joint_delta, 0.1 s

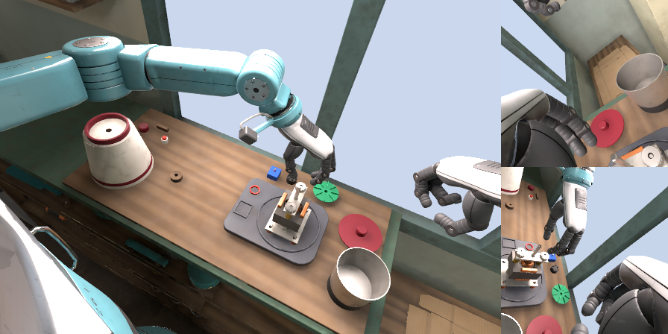R joints 96 63 -69 88 107 -77 -31, 525 -320 295, 0 0 -100, 55 84 0, 5, tips 18 33 106, 18 61 108, 6 43 74. L joints 90 5 -80 72 79 -58 2, 541 -111 199, 1 -3 -100, -43 90 -4, 26, tips 16 -27 124, 23 -68 125, 6 -67 125. Torso joints 297. Base. Camera 165 -236 657, 53 37 -76, 63 -78 7

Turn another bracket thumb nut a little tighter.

R500500500500500500500501t500500500i500499499m500500500 L488499474505425521607501t500500500i500500500m500500500 B500500500
